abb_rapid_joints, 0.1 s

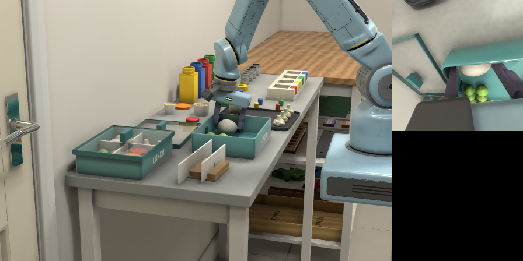R joints -19 32 -27 126 40 23 40, 493 -17 47, 17 0 -99, -99 3 -17, 59. Torso joints 521. Base. Camera 54 1686 516, 27 -92 -28, -96 -28 0
MoveAbsJ [-19.3,32.3,-27.2,126.4,40.5,23.2,39.5], vmax, fine, tool0;
g_MoveTo 58.7;
Set_torso [520.9];
Set_base [0.0,0.0,0.0];

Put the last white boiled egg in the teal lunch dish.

MoveAbsJ [-19.9,31.9,-28.0,126.3,39.6,23.9,40.0], vmax, fine, tool0;
